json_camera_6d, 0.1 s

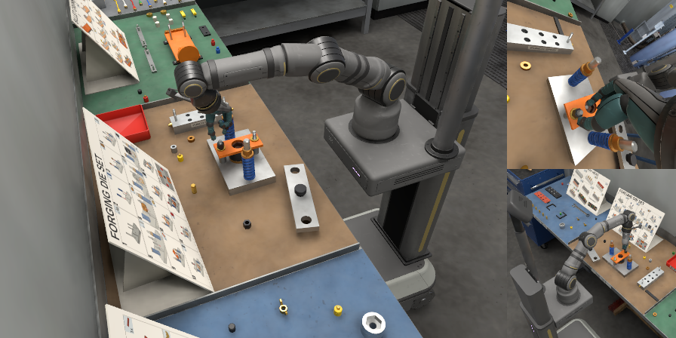R -90 -93 1129, -6 81 59, 64 -42 64, 16, tips 13 19 104, 13 60 106, 6 37 62. Base. Camera 825, -5 -73 -69
{"arm": {"position": [-0.090, -0.093, 1.129], "rotation": [-0.763, -0.414, 0.497, 0.644, -0.419, 0.640], "gripper": 0.016, "thumb": [0.013, 0.019, 0.104], "index": [0.013, 0.060, 0.106], "middle": [0.006, 0.037, 0.062]}, "base": [0.000, 0.000, 0.000]}

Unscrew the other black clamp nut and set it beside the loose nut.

{"arm": {"position": [-0.088, -0.079, 1.141], "rotation": [-0.779, -0.400, 0.483, 0.624, -0.429, 0.652], "gripper": 0.016, "thumb": [0.013, 0.020, 0.105], "index": [0.013, 0.060, 0.106], "middle": [0.006, 0.037, 0.062]}, "base": [0.000, 0.000, 0.000]}
